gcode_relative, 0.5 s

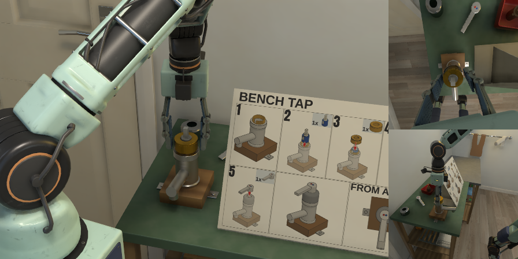R 550 2 145, 0 1 -100, 33 -94 -1, 61. Base. Camera -501 -497 918, 77 35 -54, 40 -91 -2

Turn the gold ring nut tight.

G91 G1 X0.0 Y0.0 Z0.0 A0.0 B0.0 C-0.2 S41.5
